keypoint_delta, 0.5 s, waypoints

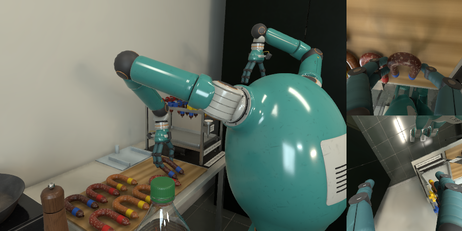R 417 102 1244, 0 100 0, -83 0 -55, 126, tips 0 -75 146, 12 74 147, -12 74 147. L -28 444 983, 11 97 -19, 57 10 82, 65, tips 0 43 145, 12 -41 147, -12 -39 146. Base. Camera 504, 0 23 97, 100 -1 0

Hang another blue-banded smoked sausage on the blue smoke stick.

R500500500500499501499499501 L483437522447504517467507541t500482497i500516498m500513498 B500500500
